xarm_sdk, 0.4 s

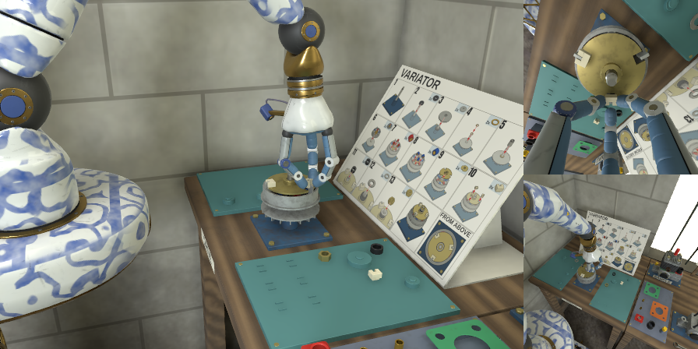R 513 19 920, 7 -11 -99, 100 5 6, 13, tips 0 -16 146, 15 9 146, -9 5 144. Base. Camera 205 -702 1265, 26 88 -40, 96 -29 0
arm.set_servo_cartesian([513.0, 18.5, 919.8, 176.4, 6.2, 92.6])
arm.set_gripper_position(80)
arm.move_thumb(0.0, -16.3, 146.0)
arm.move_index(14.6, 8.9, 146.3)
arm.move_middle(-9.3, 5.4, 144.2)
base.move(0.0, 0.0, 0.0)

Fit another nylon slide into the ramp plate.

arm.set_servo_cartesian([514.7, 18.0, 914.8, 178.4, 2.9, 92.7])
arm.set_gripper_position(0)
arm.move_thumb(0.0, -13.3, 144.9)
arm.move_index(11.1, 3.8, 144.0)
arm.move_middle(-9.2, 5.5, 144.2)
base.move(-0.1, -0.1, 0.0)
